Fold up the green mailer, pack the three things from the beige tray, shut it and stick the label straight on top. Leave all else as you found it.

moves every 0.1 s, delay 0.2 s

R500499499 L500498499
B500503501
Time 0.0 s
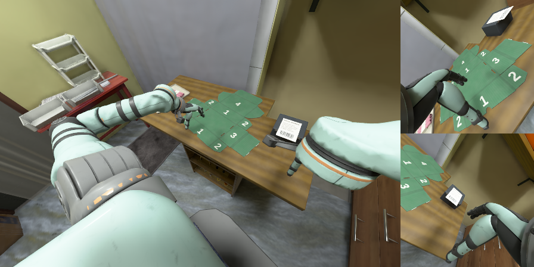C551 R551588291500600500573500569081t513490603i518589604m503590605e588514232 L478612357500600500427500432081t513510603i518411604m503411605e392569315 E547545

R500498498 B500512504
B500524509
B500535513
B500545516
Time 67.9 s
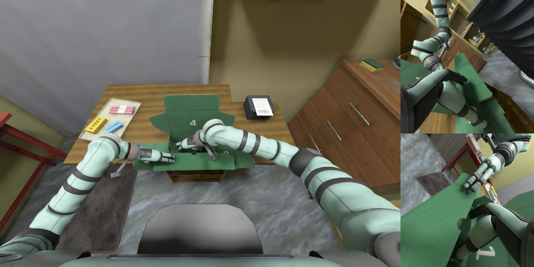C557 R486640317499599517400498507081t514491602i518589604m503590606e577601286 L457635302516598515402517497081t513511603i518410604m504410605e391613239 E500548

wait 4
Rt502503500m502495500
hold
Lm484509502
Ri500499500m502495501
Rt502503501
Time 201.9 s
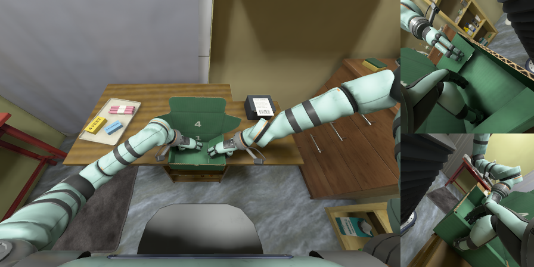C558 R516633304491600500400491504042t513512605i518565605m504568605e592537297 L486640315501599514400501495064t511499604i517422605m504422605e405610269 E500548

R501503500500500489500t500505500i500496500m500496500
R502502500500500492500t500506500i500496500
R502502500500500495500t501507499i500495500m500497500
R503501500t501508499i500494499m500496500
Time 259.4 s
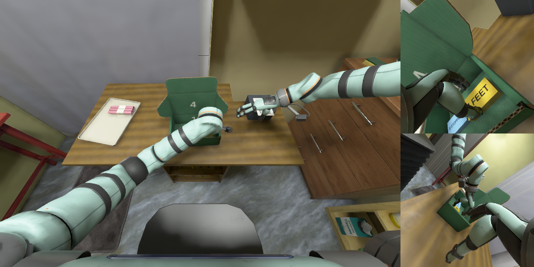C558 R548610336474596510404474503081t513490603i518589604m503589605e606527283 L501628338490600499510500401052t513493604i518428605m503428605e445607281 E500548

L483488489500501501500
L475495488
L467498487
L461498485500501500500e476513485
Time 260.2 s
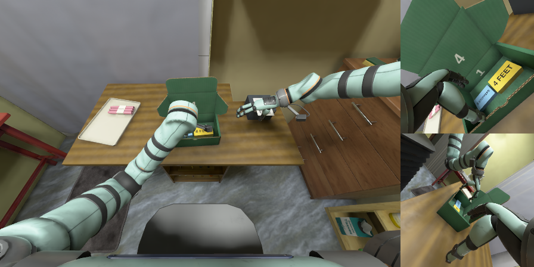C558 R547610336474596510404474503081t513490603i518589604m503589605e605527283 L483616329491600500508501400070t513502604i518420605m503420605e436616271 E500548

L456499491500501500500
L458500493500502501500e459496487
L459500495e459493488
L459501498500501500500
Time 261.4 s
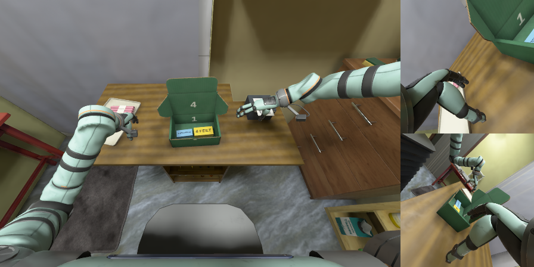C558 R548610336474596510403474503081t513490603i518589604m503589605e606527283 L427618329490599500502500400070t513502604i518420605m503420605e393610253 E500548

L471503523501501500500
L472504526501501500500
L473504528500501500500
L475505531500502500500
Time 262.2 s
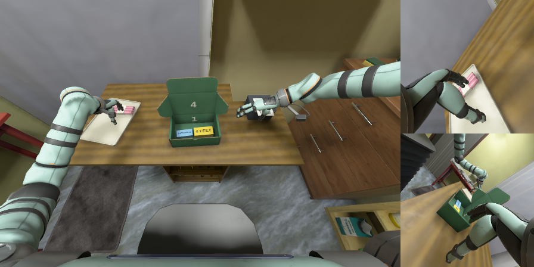C558 R548610336474596510403474503081t513490603i518589604m503589605e606527283 L402623354491600499498499400070t513502604i518420605m503420605e388601262 E500548

L483505543501501500500
L492502526501501500500
L499499508
hold
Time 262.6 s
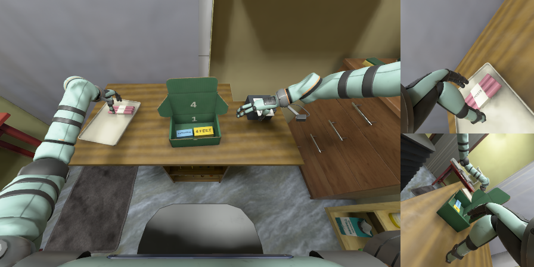C558 R548610336475596510403474503081t513490603i518589604m503589605e606527283 L393627373491600500496499400070t513502604i518420605m503419605e394594277 E500548

hold
hold
hold
hold
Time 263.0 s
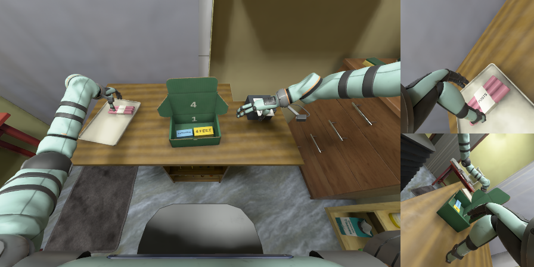C558 R548609336474596510403474503081t513490603i518589604m503589605e606527283 L392627375490600500496500400070t513502604i518420605m503419605e395593279 E500548

L502499500
hold
hold
hold
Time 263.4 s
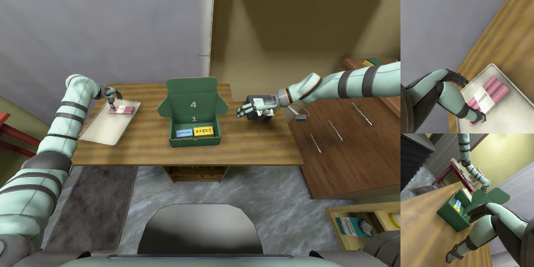C558 R548610336474596510403474503081t513490603i518589604m503589605e606527282 L393627375490600500496500400070t513502604i518420605m503419605e395593279 E500548

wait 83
L500512498
L500525497t500497500i500502500m500503500
L500523498t500494500i500504500m500505500
L500514499i500504500m500505500
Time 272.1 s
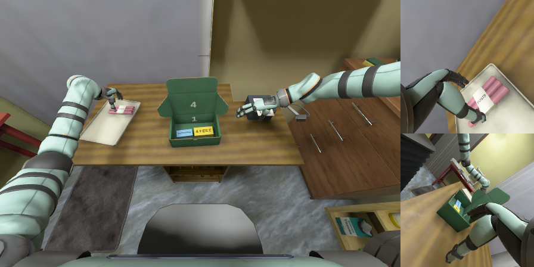C558 R548610336474596510403474503081t513490603i518589604m503589605e606527283 L393630375490600500496500400070t513502604i518420605m503419605e396593279 E500548

Lt500495500i500504500m500505500
L501500498t500495500i500504500m500505500
Lt500495500i500504500m500505500
L500498499t500495500i500504500m500505500
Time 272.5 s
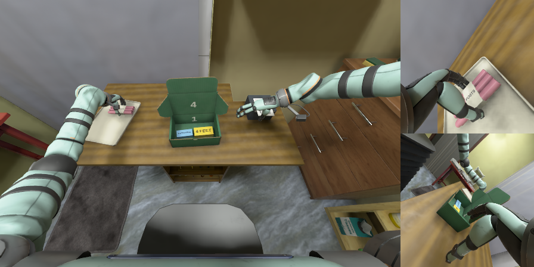C558 R548610336474596510403474503081t513490603i518589604m503589605e606527282 L393637375490600500496500400059t513496604i518424605m503425605e397595278 E500548

Lt500495500i500504500m500505500
Lt499500500i500505500m500499500
Li500501500m500499500
Lt500495500i500501500m500502500
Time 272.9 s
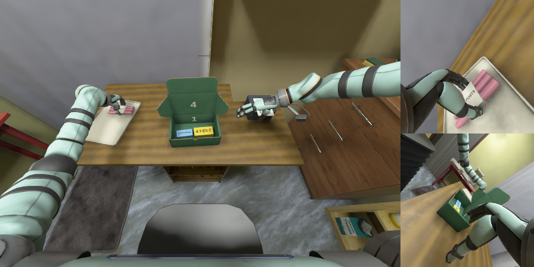C558 R548610336474596510403474503081t513490603i518589604m503589605e606527283 L393638375490600500496500400050t513492604i518429605m503430605e397595278 E500548

Lt501490500i500504500m500504500
hold
Li500505500
Lm500504499
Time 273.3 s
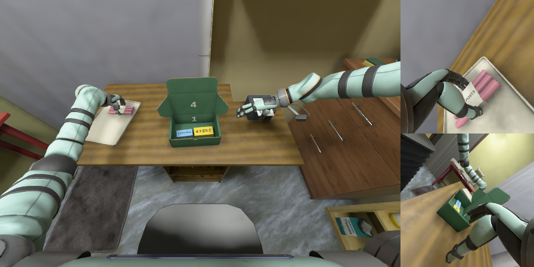C558 R548610336474596510403474503081t513490603i518589604m503589605e606527283 L393637375490600500496500400050t513492605i518429605m503429605e397595278 E500548

hold
L500497498
hold
hold
hold
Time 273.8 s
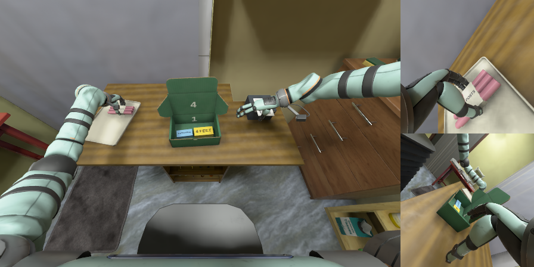C558 R548610336474596510403474503081t513490603i518589604m503589605e606527283 L393637375490600500496500400049t513491605i518430606m503430605e397595278 E500548

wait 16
L501488498
L504476494
L513470484
L523469473
L527475466500499500500
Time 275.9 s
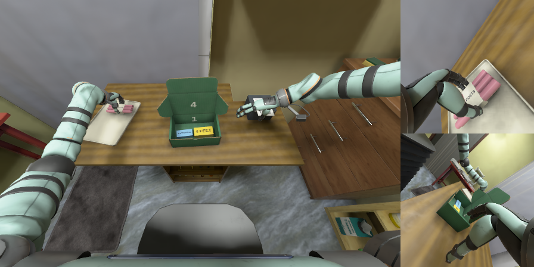C558 R548610336474596510403474503081t513490603i518589604m503589605e606527282 L393632374490599501496500400049t513491605i518430606m503430605e396595277 E500548

L527483463e497515479
L528487459
L529488456
L530489455
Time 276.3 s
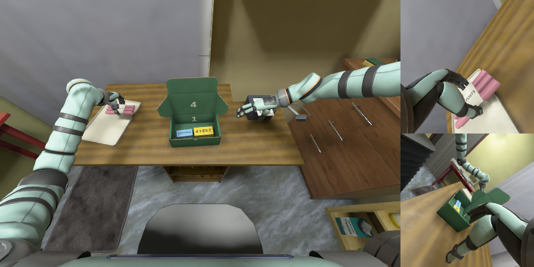C558 R548609336474596510403474503081t513490603i518589604m503589605e606527283 L404622360490599501497501400049t513491605i518430606m503430605e392600268 E500548

L531491455
L533493457499499499500
L535494460
L536495465
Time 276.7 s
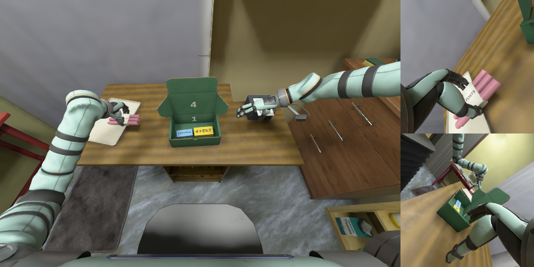C558 R548610336474596510403474503081t513490603i518589604m503589605e606527283 L417618341489599501497501400049t513491605i518430606m503430605e390606257 E500548

L538496472499500500500
L541497480e524513511
L544498488
L546498497
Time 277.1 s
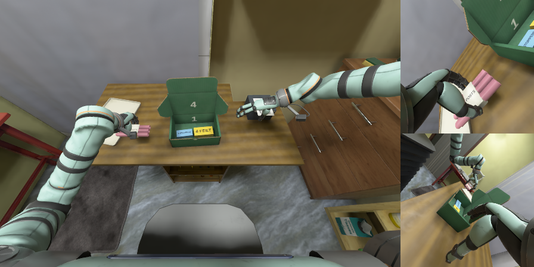C558 R548610336474596510403474503081t513490603i518589604m503589605e606527283 L432616325490599501498501400049t513491605i518430606m503430605e394610254 E500548

L549498503499499500500
L549498507
L548498509500500499500
L547498513
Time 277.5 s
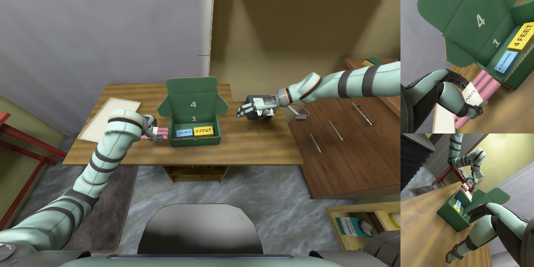C558 R548609336474596510403474503081t513490603i518589604m503589605e606527283 L453616323489599500499500400049t513491605i518430606m503430605e410615263 E500548

L547498517
L545498520e528485527
L543500520e519478530
L540508517501499499500e511477528
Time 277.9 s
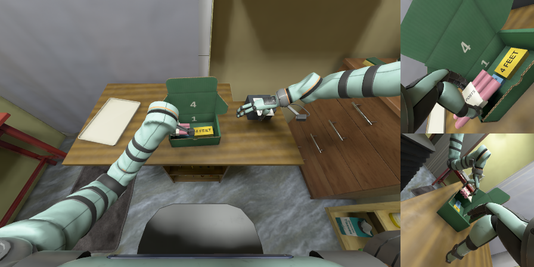C558 R548609336474596510403474503081t513490603i518589604m503589605e606527283 L474615329489599500499499400049t513491605i518430606m503430605e428614273 E500548

L533517513e505480523
L518525507e497489512
L504529502e490497502
L498524499
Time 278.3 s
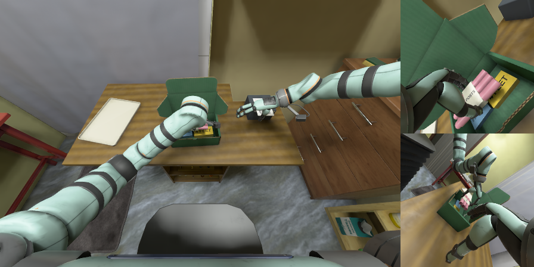C558 R548610336474596510404474503081t513490603i518589604m503589605e605527283 L493620337489599500500500400049t513491605i518430606m503430605e435606284 E500548

L498515499t500493500i499504500m500502500
L499507499t500498500i500501500m500501500
Lt500501500i500499500m500499500
Lt500501500i500499500m500499500
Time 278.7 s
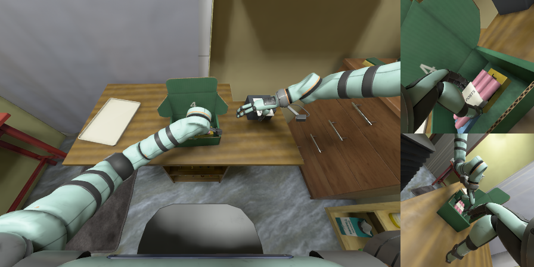C558 R548610336474596510403474503081t513490603i518589604m503589605e606527283 L494631338489599500500500400049t513492605i518430606m503430605e433606284 E500548

Lt500502500i500498500m500498500
Lt500502500i500497500m500497500
Lt500504500i500496500m500496500
hold
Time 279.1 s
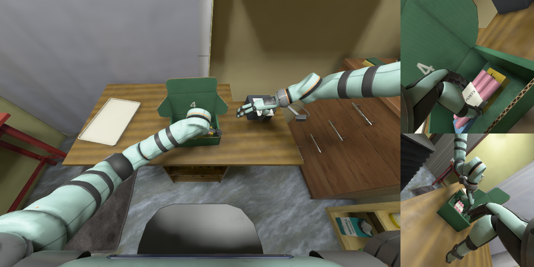C558 R548610336474596510404474503081t513490603i518589604m503589605e606527283 L494631338490599500500500400052t513493605i518428606m503428605e432606283 E500548

hold
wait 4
L498499499
hold
hold
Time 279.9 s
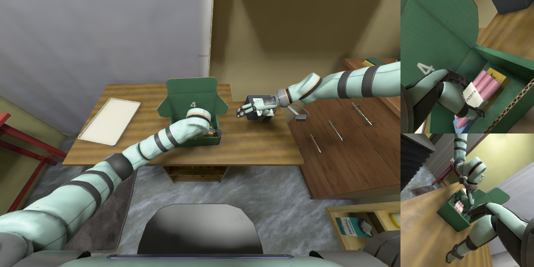C558 R548610336474596510404474503081t513490603i518589604m503589605e606527283 L494631338490599500500500400060t513497605i518424606m503425605e432606283 E500548

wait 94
L499497499
L499490499
L499482498
L500474496
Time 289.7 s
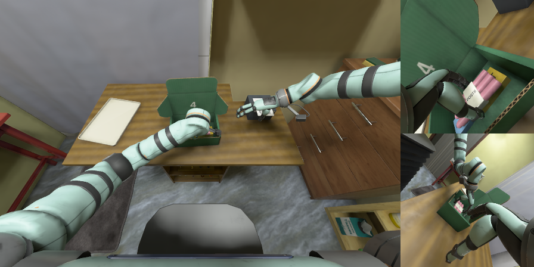C558 R548610336474596510404474503081t513490603i518589604m503589605e606527283 L494631338490599500500500400060t513497605i518424606m503425605e432606283 E500548

L497470493500501499500t500504500i500496500m501496500e505499502
L483477485500506495500t500509500i500491500m501490500e481503496
L468487479500511491500t500513498i500488499m500487500e455506486
L460492479499513490500t500509498i500491498e444503480
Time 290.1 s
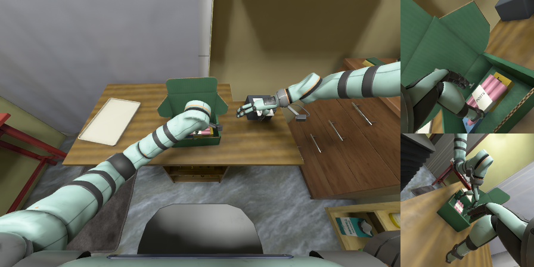C558 R548610336474596510404474503081t513490603i518589604m503589605e605527283 L493621336491600500499500400062t513498605i518423606m503424605e434606284 E500548

L459493481499513489500i500496499e442499477
L460493484499513489500e444496473
L460492488499514489500e449493470
L461491493500514489500
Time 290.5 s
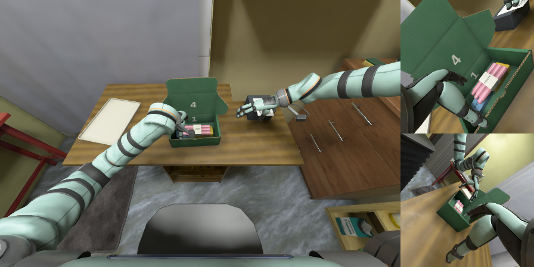C558 R548610336474596510403474503081t513490603i518589604m503589605e606527283 L479617328506600500481501402081t513510603i518411604m503411605e412608276 E500548

L461492498500513489500
L459492502499513489500e469489473
L458491505499514489500e476490477
L457490507500514489500e482490483
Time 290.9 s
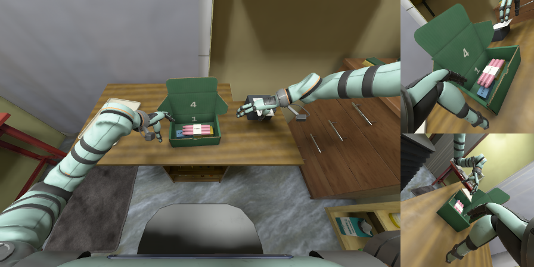C558 R548610336474596510404474503081t513490603i518589604m503589605e606527283 L462613325523597497461506408081t513510603i518411604m503411605e391604262 E500548

R500499502499500501500 L459490508500513489500e487490491
R500499515493500504500 L468490509500513490500e494492501
R501498529487500508500 L478490513500513489500
R501495537485500510500 L487491525500513489500
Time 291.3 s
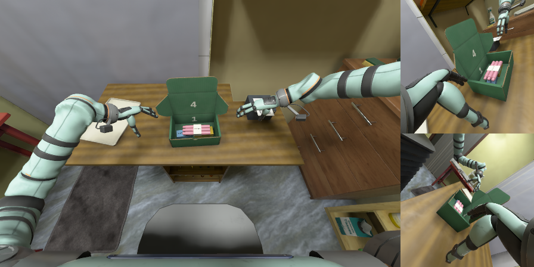C558 R548610337474596509404473503081t513490603i518589604m503589605e606528283 L444609328538592489445513418081t513510603i518411604m503411605e382599254 E500548

R500491539485501511500 L494491536500514489500
R499487535485501511500 L498491540500514489500
R495486527485501510500 L501493538500513490500
R486490514485501510500 L509495527500513490500
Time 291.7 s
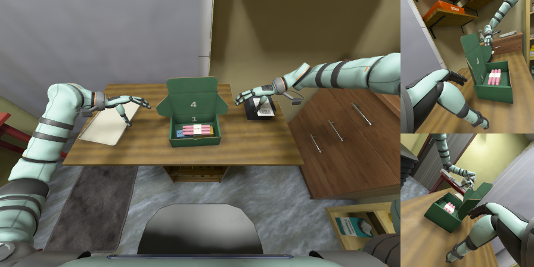C558 R548608351460591488408461511081t513490603i518589604m503589605e594539295 L437606339550584480432524431081t513510603i518411604m503411605e386596265 E500548

R478494503485501511500 L519497516500513490500
R469497497485501511500 L530498509500513490500
R461498494485500510500 L538499506500512490500
R458499493487500509500 L540500504500510491500
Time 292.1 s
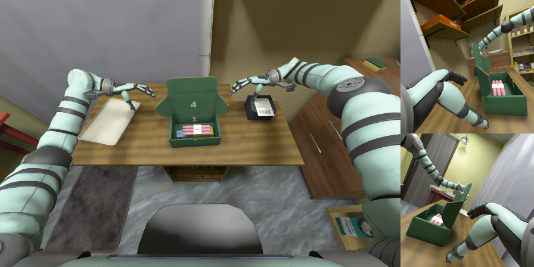C558 R542603359446578468416451522081t513490603i518589604m503589605e579556302 L442603352558575468424536446081t513510603i518411604m503411605e398590283 E500548

R459500492489501508500 L538501501500508493500
R461499490 L537500498
R464498488 L535498496
R479496491500500500500 L521497496500500500500
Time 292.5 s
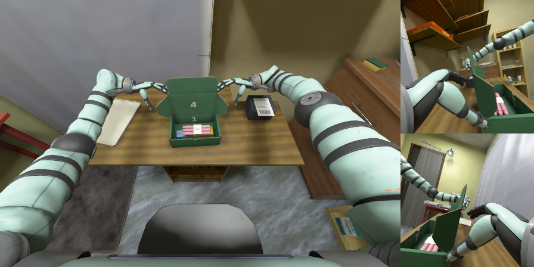C558 R524603357436562454423445533081t513490603i518589604m503589605e568565303 L458604353562566457422547459081t513510603i518411604m503411605e411588292 E500548

R494497495 L506498498
hold
L500499499
hold
